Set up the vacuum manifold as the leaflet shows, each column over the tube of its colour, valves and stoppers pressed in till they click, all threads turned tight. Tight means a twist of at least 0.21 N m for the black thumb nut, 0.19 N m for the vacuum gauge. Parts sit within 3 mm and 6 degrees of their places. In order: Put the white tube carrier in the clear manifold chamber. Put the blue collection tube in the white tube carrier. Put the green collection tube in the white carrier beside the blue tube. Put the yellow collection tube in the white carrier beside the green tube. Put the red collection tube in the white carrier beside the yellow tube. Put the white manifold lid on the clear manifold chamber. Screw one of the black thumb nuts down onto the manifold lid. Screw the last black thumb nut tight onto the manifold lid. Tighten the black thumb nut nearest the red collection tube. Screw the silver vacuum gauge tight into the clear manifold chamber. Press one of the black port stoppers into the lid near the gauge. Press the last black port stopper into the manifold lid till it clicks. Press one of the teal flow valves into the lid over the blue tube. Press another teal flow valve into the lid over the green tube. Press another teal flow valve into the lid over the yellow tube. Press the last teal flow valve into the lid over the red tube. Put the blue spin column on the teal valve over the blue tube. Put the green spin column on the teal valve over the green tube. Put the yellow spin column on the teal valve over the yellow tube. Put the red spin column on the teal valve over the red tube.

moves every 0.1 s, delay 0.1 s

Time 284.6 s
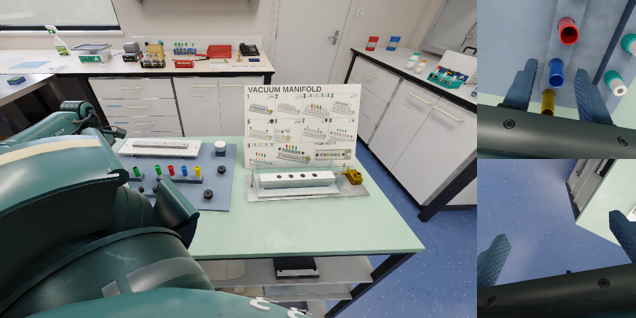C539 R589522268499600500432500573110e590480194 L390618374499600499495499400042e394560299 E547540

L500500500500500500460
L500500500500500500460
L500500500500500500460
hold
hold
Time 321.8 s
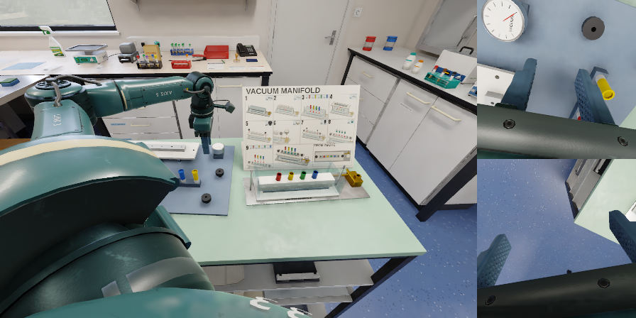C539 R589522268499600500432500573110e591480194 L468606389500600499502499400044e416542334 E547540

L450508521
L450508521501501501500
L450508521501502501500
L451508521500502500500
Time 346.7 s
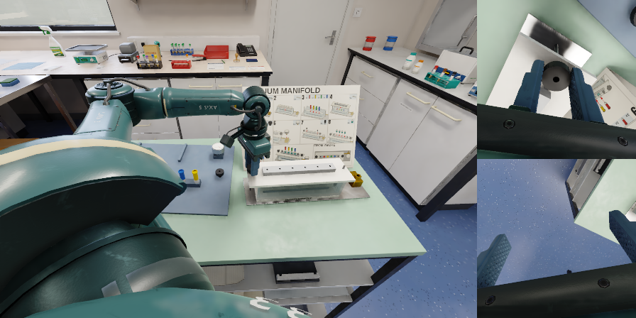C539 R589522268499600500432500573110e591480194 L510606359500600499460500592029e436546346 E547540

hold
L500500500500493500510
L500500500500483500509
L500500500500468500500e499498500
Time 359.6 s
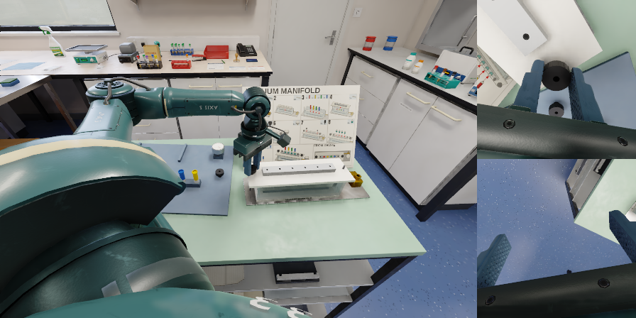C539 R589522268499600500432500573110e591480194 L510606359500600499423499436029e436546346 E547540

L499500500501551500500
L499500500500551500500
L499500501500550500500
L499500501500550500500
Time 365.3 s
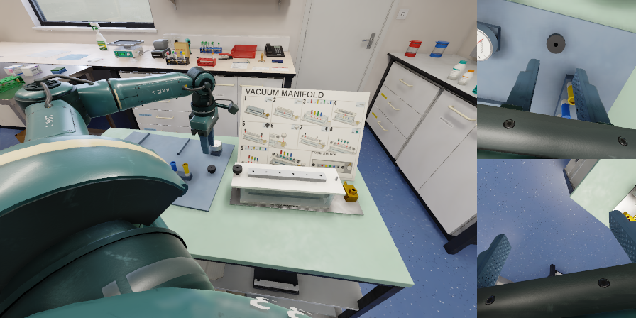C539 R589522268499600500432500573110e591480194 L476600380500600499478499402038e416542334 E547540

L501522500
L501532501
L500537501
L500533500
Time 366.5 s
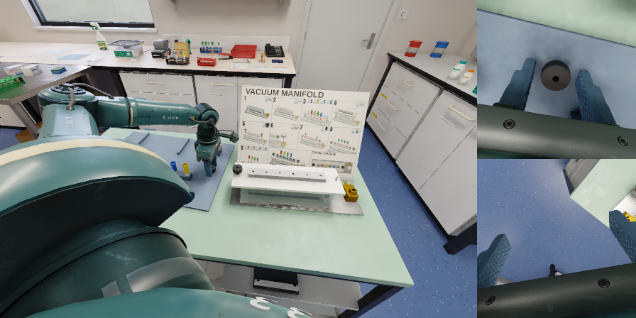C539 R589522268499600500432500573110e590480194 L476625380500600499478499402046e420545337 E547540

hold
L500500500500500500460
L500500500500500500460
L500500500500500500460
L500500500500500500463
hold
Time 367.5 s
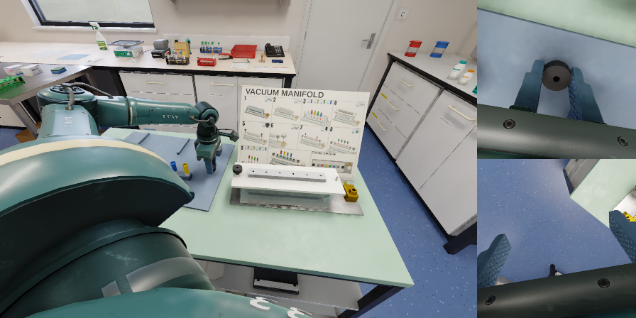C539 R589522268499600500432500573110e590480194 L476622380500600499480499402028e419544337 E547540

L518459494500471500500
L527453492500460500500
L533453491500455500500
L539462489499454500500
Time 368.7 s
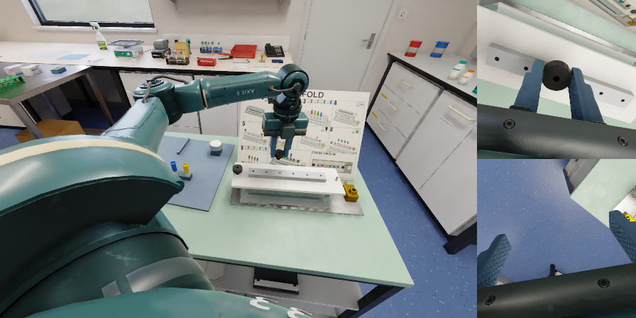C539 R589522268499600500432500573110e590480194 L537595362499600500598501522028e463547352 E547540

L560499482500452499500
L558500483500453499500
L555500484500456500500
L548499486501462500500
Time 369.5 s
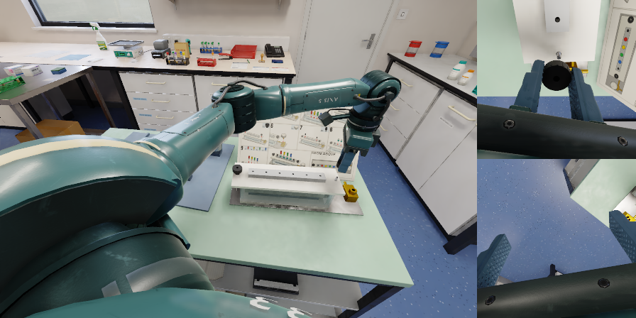C539 R589522268499600500432500573110e591480194 L573595351499600499534501594028e498547344 E547540

hold
L501501502
L501503503
L500508501
L500512500
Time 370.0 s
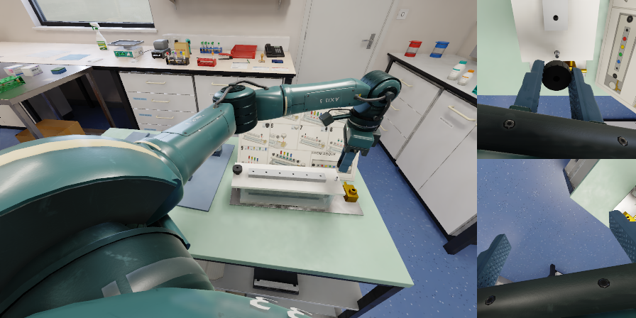C539 R589522268499600500432500573110e591480194 L573596352500600499535501594028e499548344 E547540

L500514500
L500514500
L500512500
L500509500
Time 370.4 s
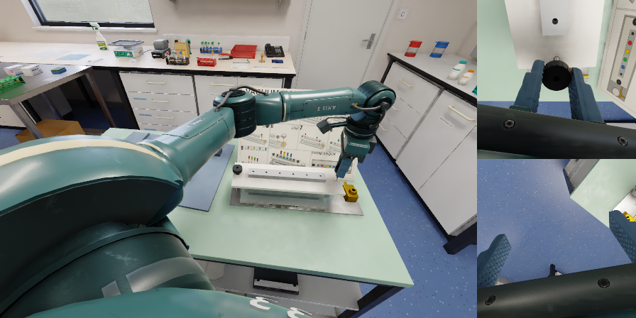C539 R589522268499600500432500573110e591480194 L573602352500600499535501594028e498550344 E547540

L500507500
L500506500
L500505500
L500504500500503500500
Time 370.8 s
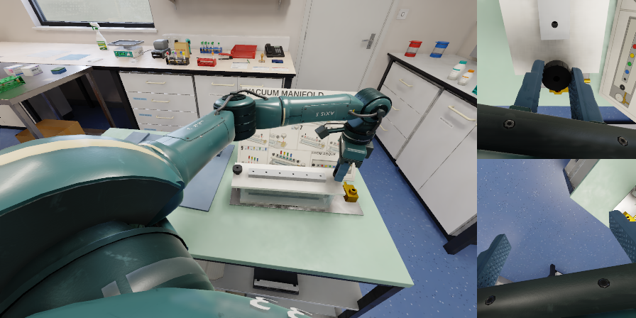C539 R589522268499600500432500573110e591480194 L573605352500600499535501594028e498552344 E547540

L500502500500523500500
L500501500500544500500
L500501500500552500500
L500501500500552500500
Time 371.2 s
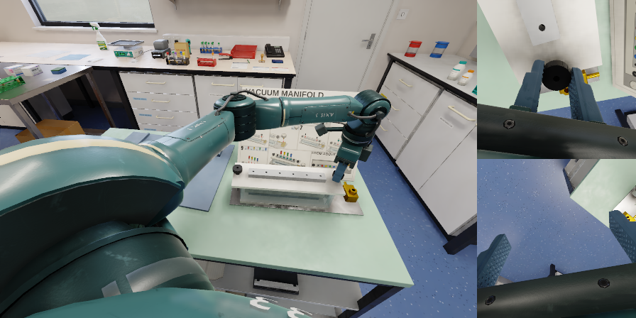C539 R589522268499600500432500573110e591480194 L573605352500600499572501570028e498551344 E547540

L500501500500552500500
L500501500500553500500
L500501499500553500500
L500501499500552500500
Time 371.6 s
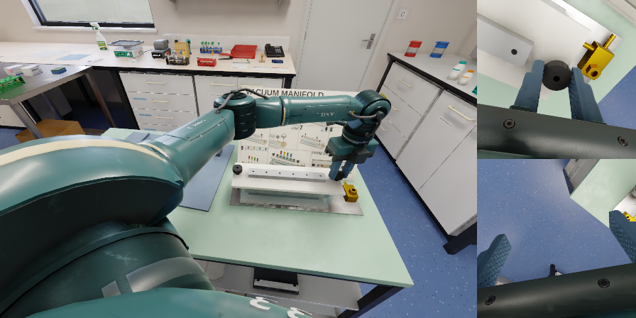C539 R589522268499600500432500573110e591480194 L573605352500600499600500497028e498550344 E547540

L500501499500552500500
L500501499500553500500
L500501499500552500500
L500501499500552500500
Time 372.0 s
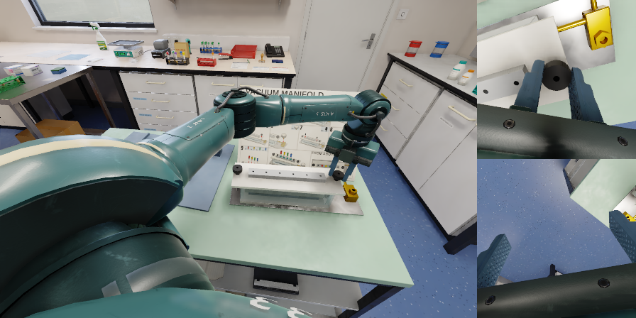C539 R589522268499600500432500573110e591480194 L573605352500600500568500427028e498549344 E547540

L499501499500552500500
L499501499500552500500
L499501499500552500500
L499501500500552500500
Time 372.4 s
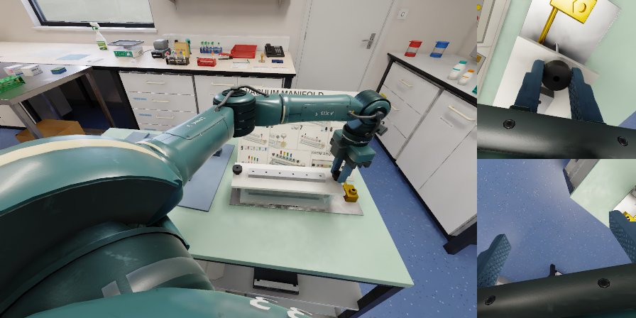C539 R589522268499600500432500573110e590480194 L573605352500600500505500400028e498549344 E547540

L499501500500552500500
L499501500500552500500
L499501500500552500500
L499501500500553500500
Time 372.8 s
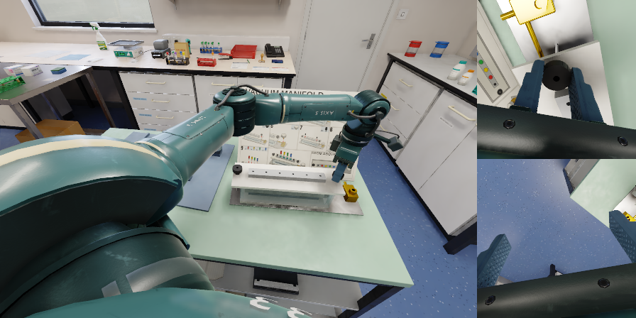C539 R589522268499600500432500573110e590480194 L573605352500600499425500434028e498548345 E547540

L499501500500553500500
L499501500500551500500
L499501500500552500500
L499501500500552500500
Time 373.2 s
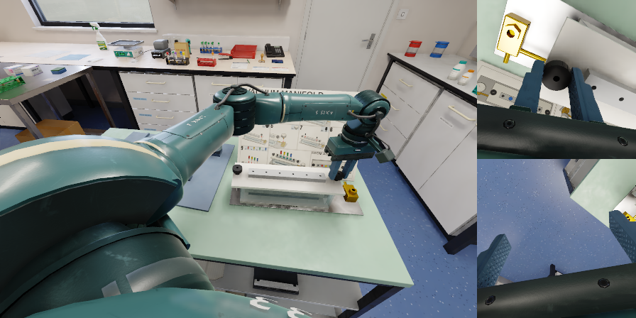C539 R589522268499600500432500573110e590480194 L573605352500600499400500508028e498548345 E547540

L500501501500552500500
L500501501500552500500
L500501501500552500500
L500501500500549500500
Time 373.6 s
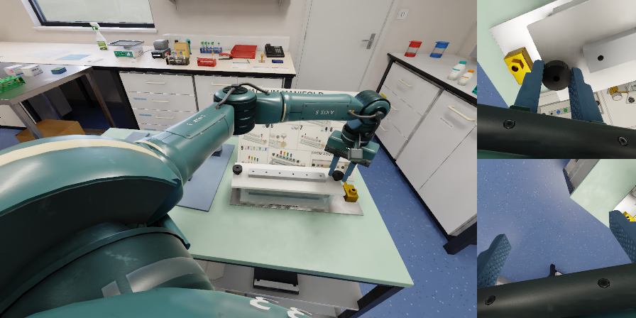C539 R589522268499600500432500573110e591480194 L573605352500600499436501577028e498547345 E547540

L500501500500530500500
L500501500500510500500
hold
hold
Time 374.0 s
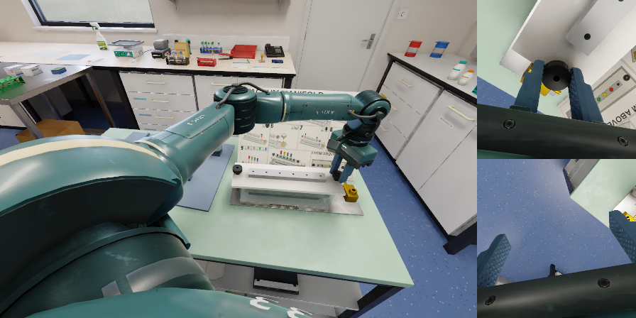C539 R589522268499600500432500573110e591480194 L573605352500600499468501595028e498547345 E547540

L500501500500493500510
L500501500500484500500
L500501501500468500500
L500500500500454500500
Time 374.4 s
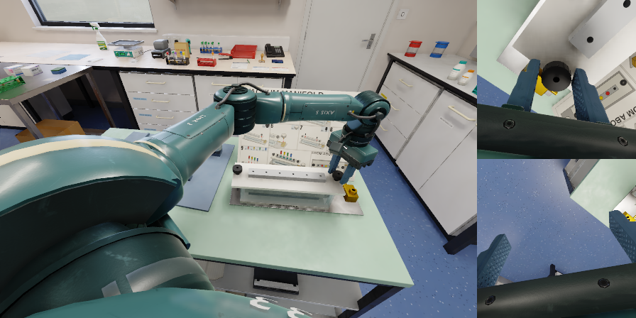C539 R589522268499600500432500573110e591480194 L573606352500600499457501590038e498547344 E547540

L500499500500448500500
L500499500500446500500
L500500500500446500500
L500500500500446500500
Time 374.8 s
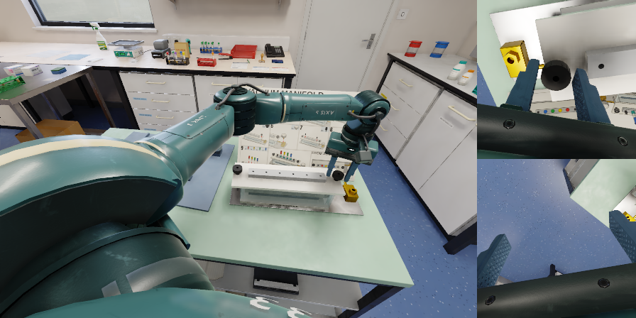C539 R589522268499600500432500573110e591480194 L573606352500600499404500527038e498548344 E547540

L500500500500445500500
L500500500500446500500
L500500500500446500500
L500500500500446500500
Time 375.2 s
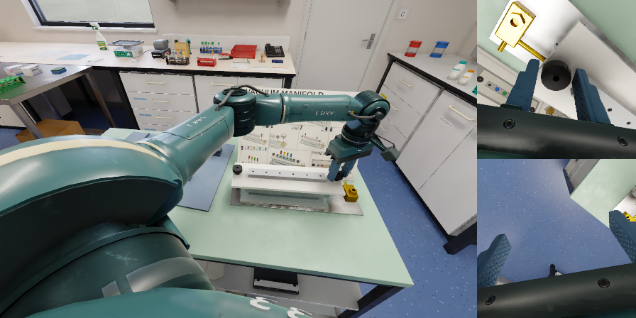C539 R589522268499600500432500573110e591480194 L573606352500600499410499456038e498549344 E547540

L500500500500446500500
L500500500500446500500
L500500500500447500500
L500500500500446500500
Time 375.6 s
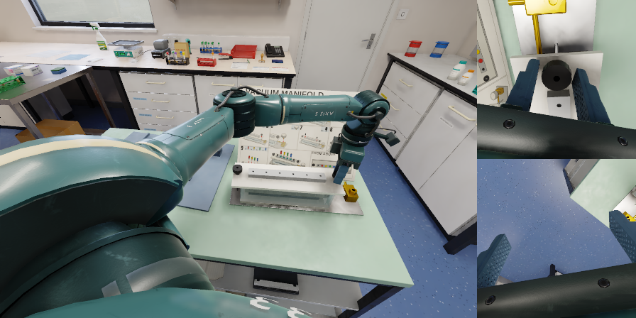C539 R589522268499600500432500573110e591480194 L573606352500600499472499404038e498549344 E547540

L500500500500447500500
L500500500500446501500e501499499
L500500500500446501500
L500500500500446500500
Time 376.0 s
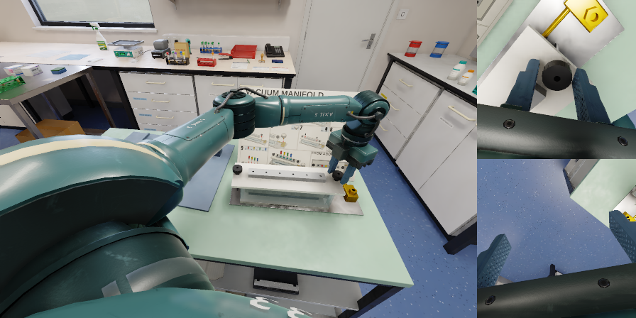C539 R589522268499600500432500573110e591480194 L573606352500600499552499414038e498550344 E547540

L500500500500446500500
L500499500500446500500
L500500500500447500500
L500500500500446500500
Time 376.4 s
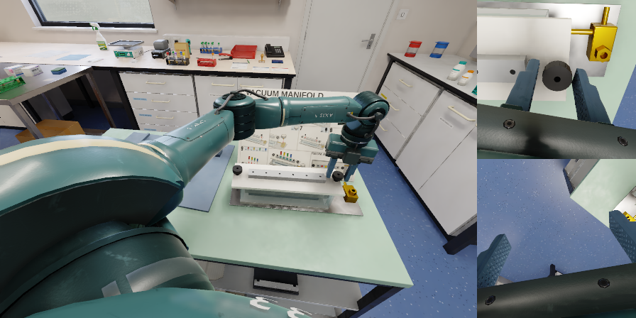C539 R589523268499600500432500573110e591480194 L573606352500600499600500490038e498551344 E547540

L500500500500445500500
L500500500500446501500
L500500500500447501500
L500500500500450500500
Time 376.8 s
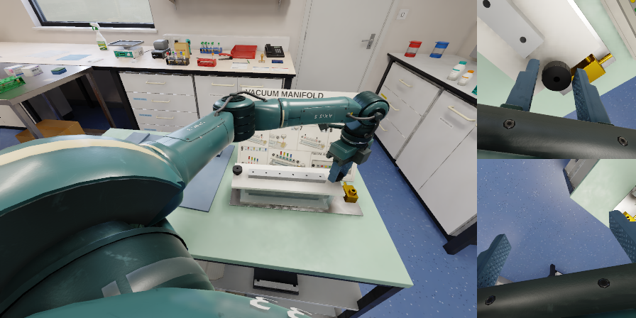C539 R589522268499600500432500573110e591480194 L573606352500600499581501559038e498552344 E547540

L500500500500469500500
L500500500500490500500
hold
L500500500500500500500
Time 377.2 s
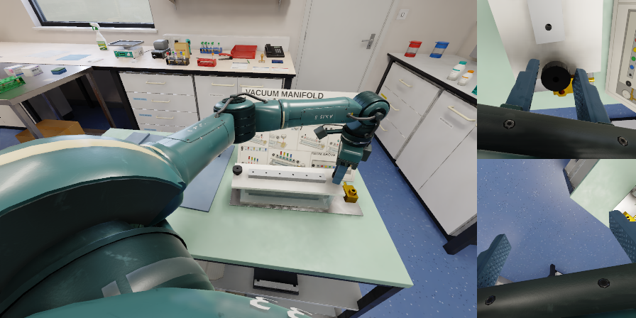C539 R589522268499600500432500573110e591480194 L573606352500600499544501590038e498553344 E547540

hold
L500500500500500500462
hold
hold
hold
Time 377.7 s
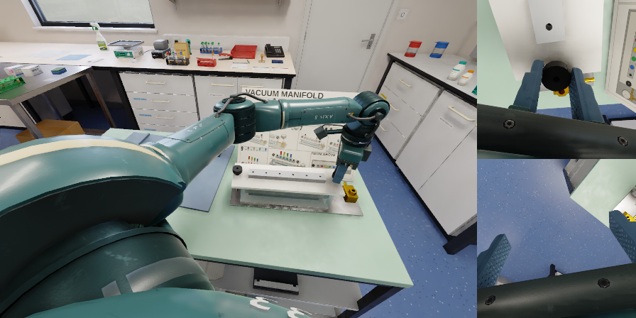C539 R589522268499600500432500573110e591480194 L573606352500600499544501590029e498553344 E547540

L500500500500504500500
L500500500500523500500
L500500500500544500500
L500500500500552500500
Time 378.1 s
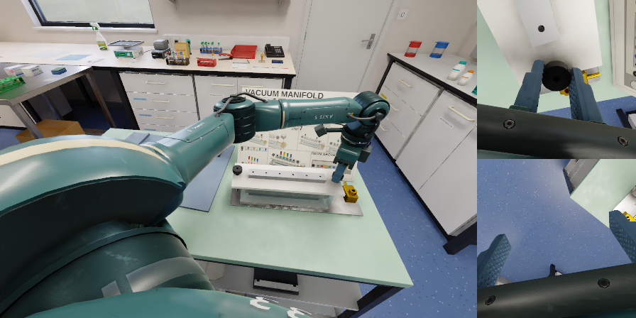C539 R589522268499600500432500573110e591480194 L573606352500600499572501570028e498552344 E547540

L500500499500552500500
L500500499500551500500
L500500499500551500500
L500500499500551500500
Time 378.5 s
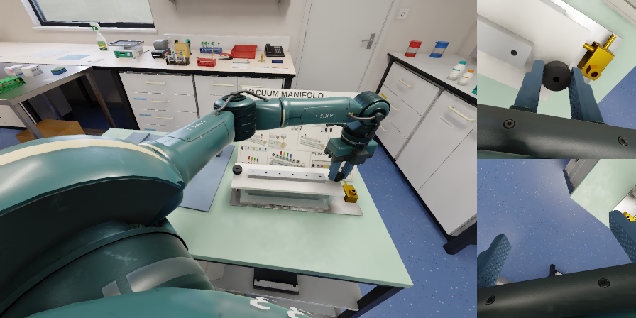C539 R589523268499600500432500573110e591480194 L573606352500600499600500498028e498551344 E547540

L500500499500550500500
L499500499500551500500
L499500498500551500500
L499500498500551500500
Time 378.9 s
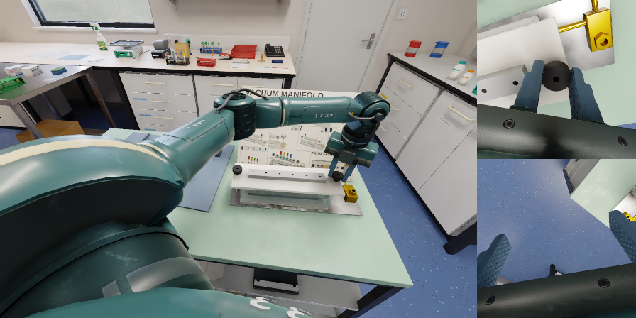C539 R589523268499600500432500573110e591480194 L573606352500600500570500429028e498550344 E547540

L499500498500551500500
L498500499500551500500
L498500499500550501500
L498500499500551501500
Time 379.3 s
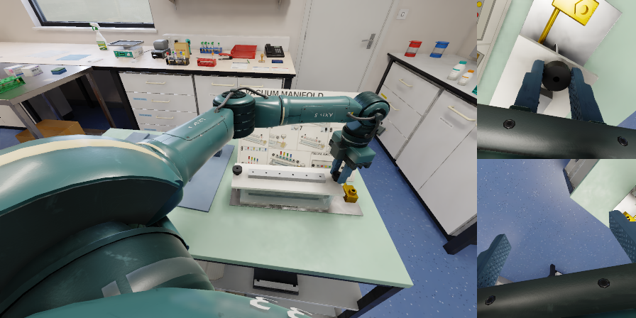C539 R589523268499600500432500573110e591480194 L573606352500600500509500400028e498550344 E547540

L498500499500551501500
L498500499500551501500
L498500499500551500500
L498500500500551500500
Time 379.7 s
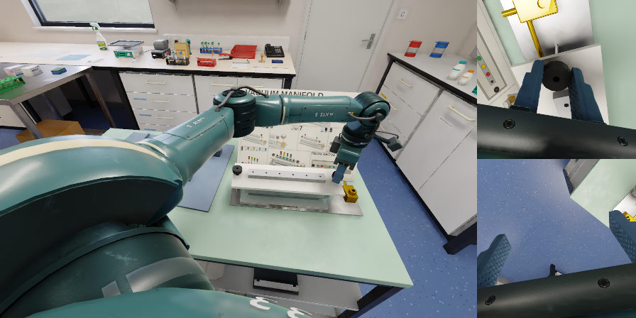C539 R589523268499600500432500573110e591480194 L573606352500600499429500429028e498549344 E547540

L498500500500551501500
L498500500500551501500
L498500500500550500500
L498500501500550500500
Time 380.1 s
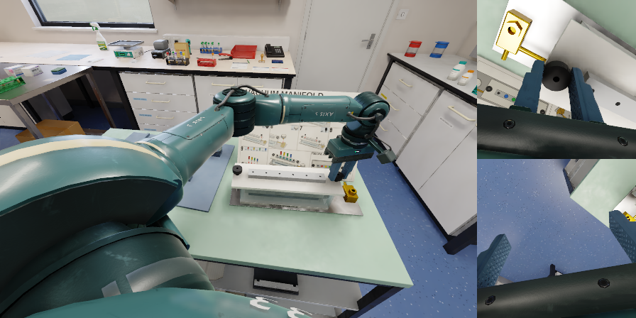C539 R589523268499600500432500573110e591480194 L573606352500600499401500490028e498549344 E547540

L498500501500551501500
L499500501500550500500
L499500501500550500500
L499500501501550500500
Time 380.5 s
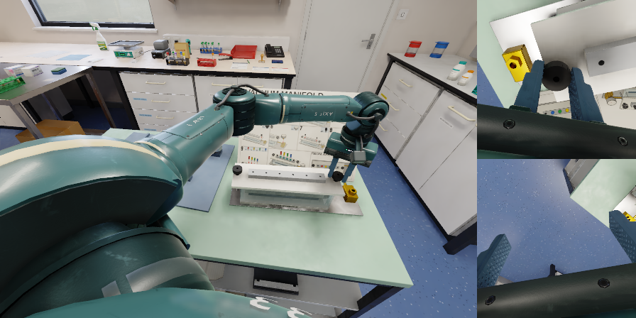C539 R589523268499600500432500573110e591480194 L573606352500600499428501569028e498548345 E547540

L499500501500548500500
L499500501500529501500
hold
L499500501500501500500
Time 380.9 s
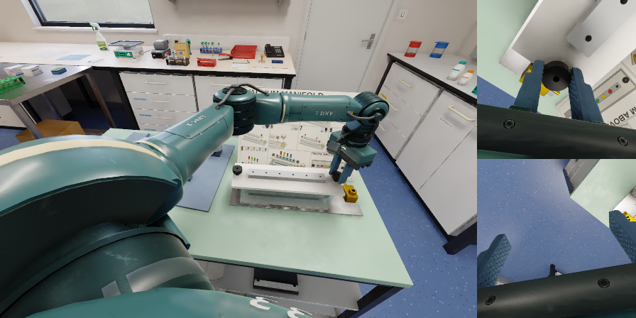C539 R589523268499600500432500573110e591480194 L573606352500600499466501594028e498548345 E547540

hold
L500500501500499500510
L500500501500493500500
L500500501501484500500
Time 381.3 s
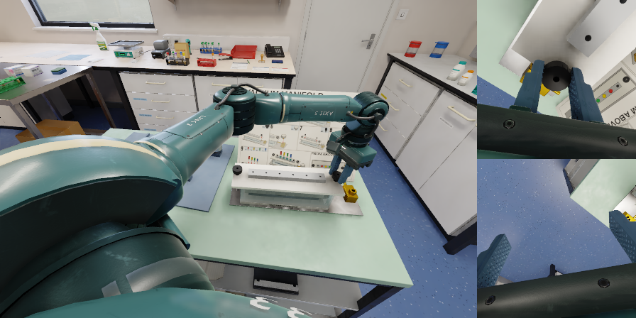C539 R589522268499600500432500573110e591480194 L573606352500600499462501593037e498548345 E547540

L500500499500469500500
L500500499500454500500
L500500500500447500500
L500500500500446500500
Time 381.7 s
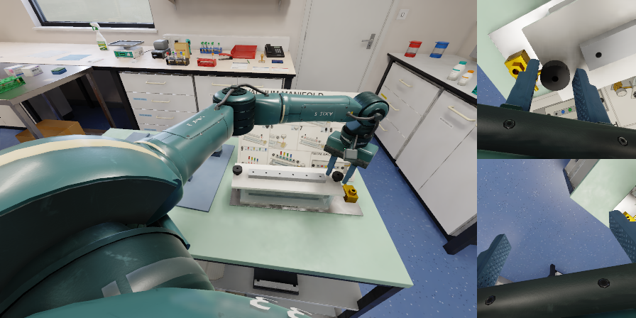C539 R589522268499600500432500573110e591480194 L573606352500600500415500553038e498548345 E547540

L500500500500446500500
L500500500500447500500
L500500500500446500500
L500500499500446500500
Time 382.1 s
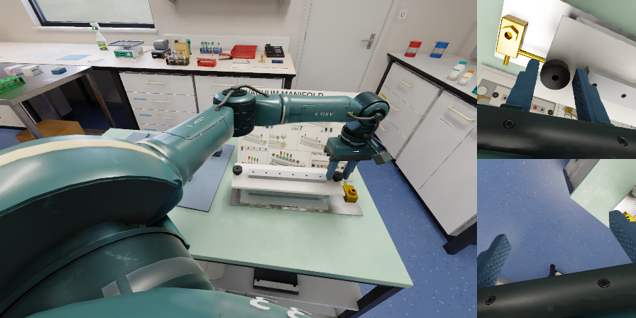C539 R589522268499600500432500573110e591480194 L573606352499600500404499473038e498549344 E547540

L500500499500447500500
L500500500500446500500
L500500500500446500500
L500500500500446500500
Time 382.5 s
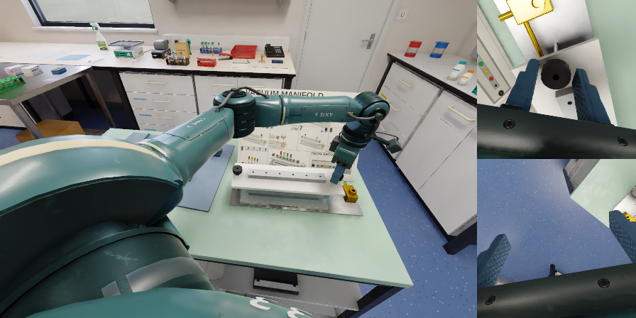C539 R589522268499600500432500573110e591480194 L573606352499600499454499411038e498550344 E547540

L500500500500446500500e498497501
L500500500500446500500
L500500500500445500500
L500500500500446500500
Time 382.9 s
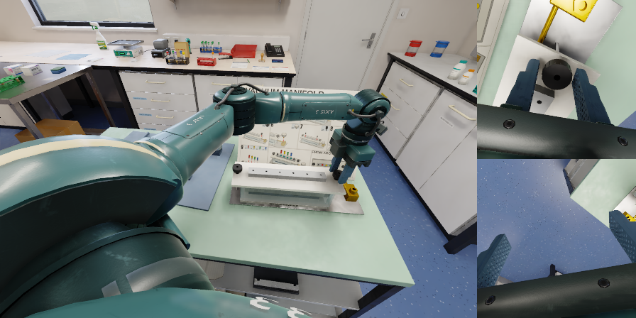C539 R589521268499600500432500573110e590480194 L573605352500600499525499403038e498548345 E547540

L500500500500447500500
L500500500501447500500
L500500500500446500500
L500500500500446500500
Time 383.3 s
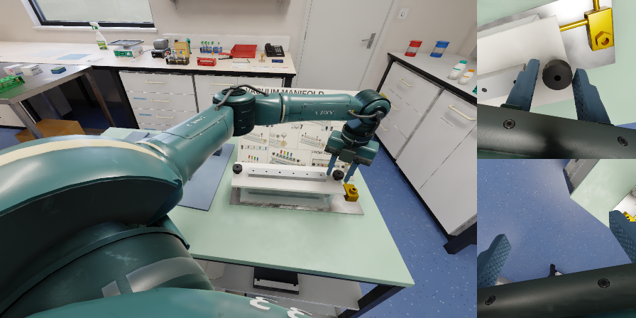C539 R589521268499600500432500573110e590480194 L573605352500600499592500462038e498549345 E547540

L500500500500446500500
L500500500500446500500
L500500500500446500500
L500500500500446500500
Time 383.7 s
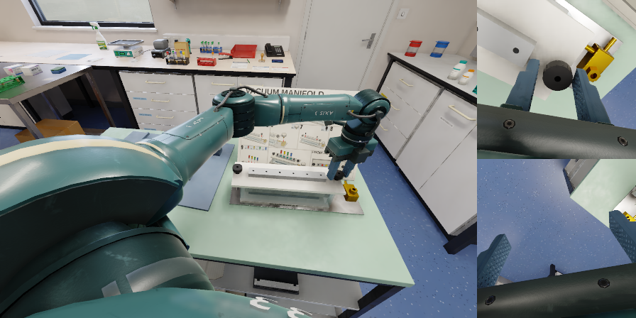C539 R589521268499600500432500573110e590480194 L573605352500600499595500533038e498549345 E547540

L500500500500446500500
L500500500500450500500
L500500500500469500500
hold
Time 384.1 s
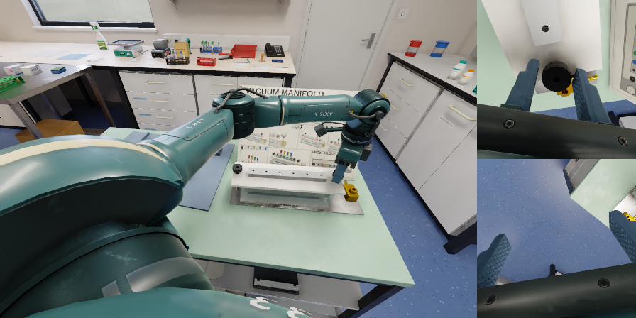C539 R589521268499600500432500573110e590480194 L573605352500600500544500590038e498550344 E547540

hold
hold
L500500500500500500462
hold
hold
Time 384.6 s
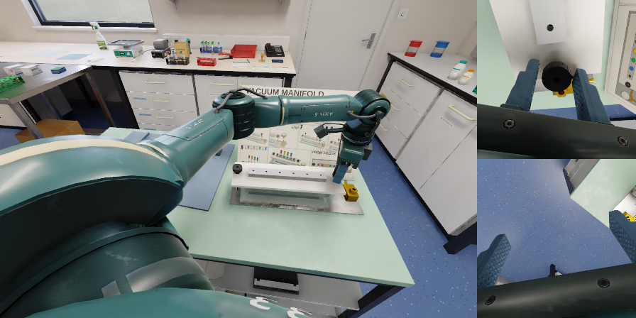C539 R589521268499600500432500573110e590480194 L573605352500600500543500590035e498550344 E547540

L500500499
hold
hold
L500500499499512500500
L500500499499535500500
